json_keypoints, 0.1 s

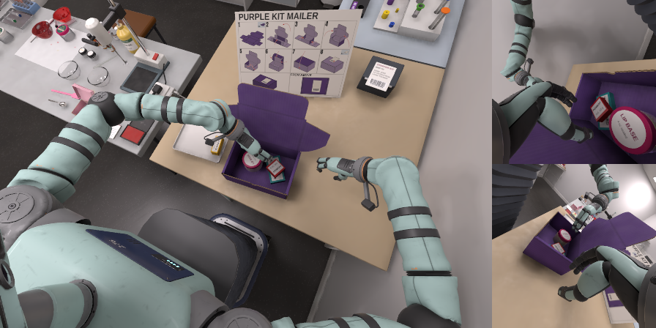R 463 -289 955, 1 9 -100, 16 98 9, 36, tips 13 15 105, 18 64 105, 4 64 105. L 447 -66 943, 24 -20 -95, 32 94 -12, 55, tips 13 -5 104, 18 -73 105, 3 -73 106. Base. Camera 223 -221 1623, 24 25 -94, 43 -89 -13
{"right": {"points": [460.8, -299.0, 1074.4, 458.1, -316.2, 952.4, 467.0, -261.0, 957.3], "thumb": [12.8, 15.0, 104.5], "index": [17.7, 63.9, 105.1], "middle": [4.0, 63.7, 105.4]}, "left": {"points": [418.0, -41.2, 1056.4, 459.1, -30.2, 938.0, 435.3, -101.1, 947.1], "thumb": [12.6, -5.2, 104.5], "index": [17.8, -73.0, 105.1], "middle": [3.2, -73.2, 105.6]}, "base": [0.0, 0.0, 0.000]}

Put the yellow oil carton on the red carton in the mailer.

{"right": {"points": [460.9, -297.5, 1074.8, 458.1, -314.9, 952.8, 467.0, -259.8, 957.6], "thumb": [12.9, 14.9, 103.8], "index": [17.8, 63.7, 105.0], "middle": [4.0, 63.6, 105.4]}, "left": {"points": [431.0, 29.6, 1058.9, 456.6, 35.6, 935.9, 442.2, -36.7, 952.5], "thumb": [12.6, -5.5, 104.5], "index": [17.8, -73.2, 105.1], "middle": [3.2, -73.3, 105.6]}}
